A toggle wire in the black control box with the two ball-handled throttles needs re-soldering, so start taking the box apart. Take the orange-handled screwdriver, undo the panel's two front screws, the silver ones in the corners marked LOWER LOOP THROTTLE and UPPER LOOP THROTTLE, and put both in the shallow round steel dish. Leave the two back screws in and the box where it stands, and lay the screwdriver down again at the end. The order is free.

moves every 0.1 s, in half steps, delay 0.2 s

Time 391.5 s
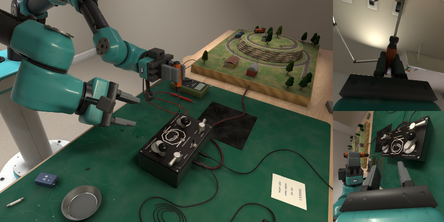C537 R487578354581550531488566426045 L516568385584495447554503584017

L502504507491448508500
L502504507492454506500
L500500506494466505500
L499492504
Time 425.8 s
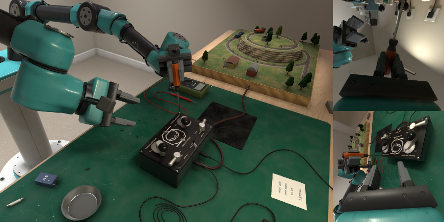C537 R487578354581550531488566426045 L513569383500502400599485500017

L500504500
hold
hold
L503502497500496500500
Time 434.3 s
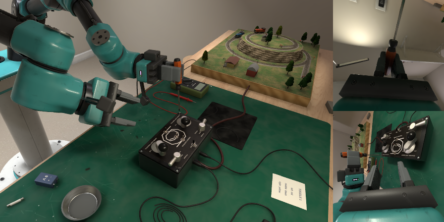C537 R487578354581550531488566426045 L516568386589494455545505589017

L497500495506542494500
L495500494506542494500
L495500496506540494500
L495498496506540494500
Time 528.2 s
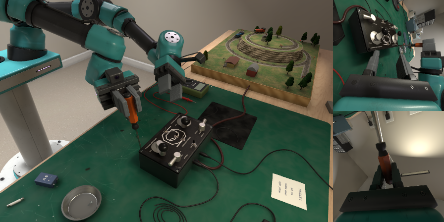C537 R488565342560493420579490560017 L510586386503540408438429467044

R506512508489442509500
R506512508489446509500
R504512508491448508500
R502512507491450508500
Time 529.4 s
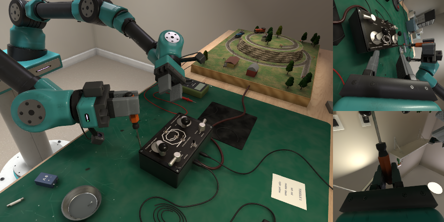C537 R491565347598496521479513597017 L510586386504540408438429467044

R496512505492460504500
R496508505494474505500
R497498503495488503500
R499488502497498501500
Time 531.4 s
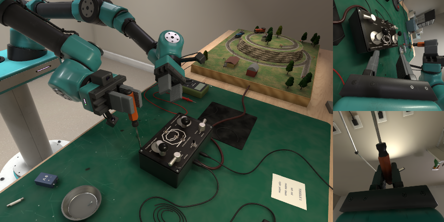C537 R489563343580492441559497580017 L510586386503540408438429467044

R492504493513562493500
R491504495513566493500
R491506495510558495500
R492506498508546494500
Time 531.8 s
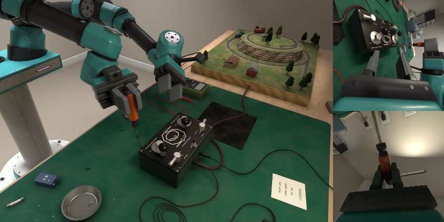C537 R488564341541497409590487541017 L510586386503540408438429467044

R494508498506532495500
R497516501503514499500
R500514500
R500512500
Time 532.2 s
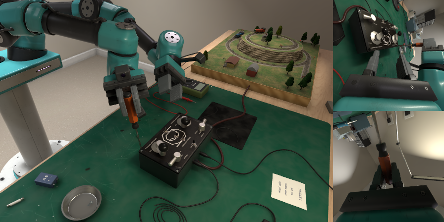C537 R487565341523499403596484522017 L510586386503540408438429467044

hold
hold
R504512501499486504500
R506512502494472505500
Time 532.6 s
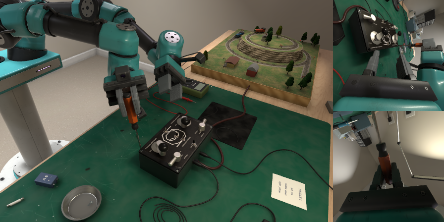C537 R487565341524498403596484524017 L510586386503540408438429467044

R508512502492456506500
R510510503489444507500
R510512503491440508500
R509512505489438509500
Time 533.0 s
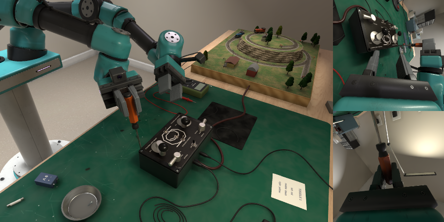C537 R488565342555492417582489556017 L510586386503540408438429467044

R508512507489438509500
R506512508489442509500
R506512508489446507500
R504512508491448508500
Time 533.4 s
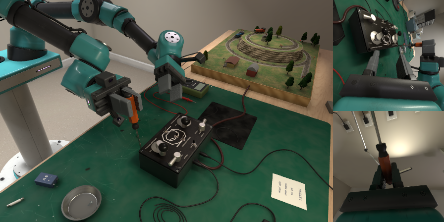C537 R490565343582490444556497583017 L510586386503540408438429467044

R503512509489450507500
R503512509489452507500
R501512509491452508500
R500512508491452508500
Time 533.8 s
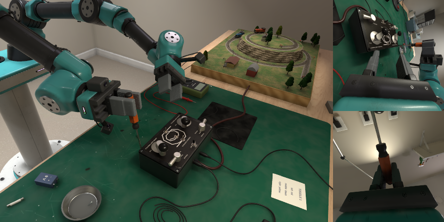C537 R491565345597490478523505597017 L510586386504540408438429467044

R499512510489452507500
R499512510489452507500
R497512510489452507500
R497512510490450505500
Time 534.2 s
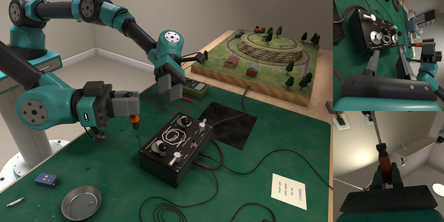C537 R491565347599494513488511599017 L510586386504540408438429467044

R496512507490452505500
R496512507490462505500
R496510505492474504500
R497498501497486503500
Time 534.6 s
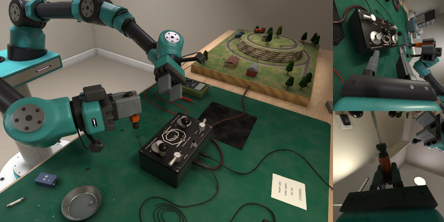C537 R490565349589499546455517587017 L510586386504540408438429467044

R500488500499498502500
R501488498502512501500
R503494497505526497500
R504496495508538496500
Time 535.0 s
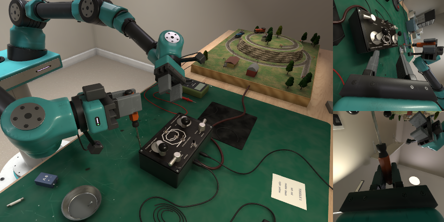C537 R490564348589499546455517588017 L510586386503540408438429467044

R502498492507546498500
R502500492507548498500
R502502492509548497500
R500502492509548497500
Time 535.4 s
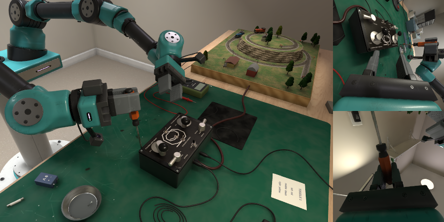C537 R491563347598494516484513598017 L510586386503540408438429467044

R500502494509546499500
R500500494509546499500
R500500494509546497500
R498500493509548497500
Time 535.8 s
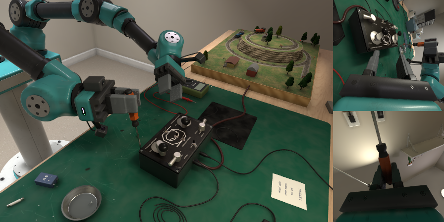C537 R491563345598492482519506598017 L510586386503540408438429467044

R498502493509550497500
R498502493510550495500
R496500492510552495500
R494500492510554495500
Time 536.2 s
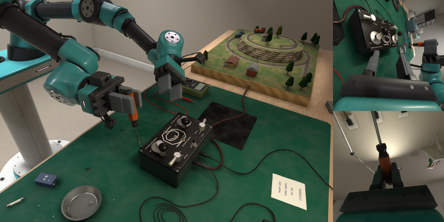C537 R490563343584491447553498585017 L510586386503540408438429467044

R494502494510558495500
R492504493513562493500
R491504495513564493500
R492506498510556495500
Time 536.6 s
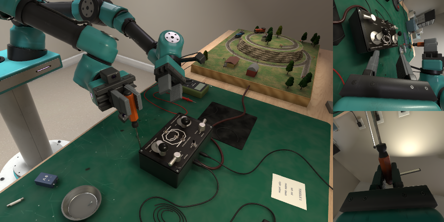C537 R488564342554494416583489554017 L510586386504540408438429467044

R494506500508544496500
R494510498505526497500
R498516499503512499500
R500516500
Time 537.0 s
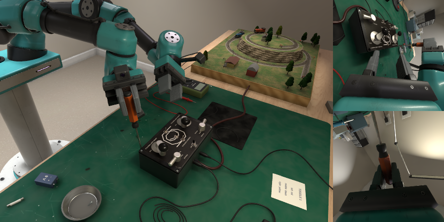C537 R487565341524498403596484524017 L510586386504540408438429467044

hold
hold
hold
R504512501497486501500
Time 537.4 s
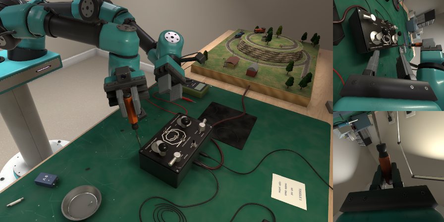C537 R487565341522498402596484522017 L510586386503540408438429467044

R505512504492472504500
R508512502492456506500
R510512501491444508500
R510512503491438508500
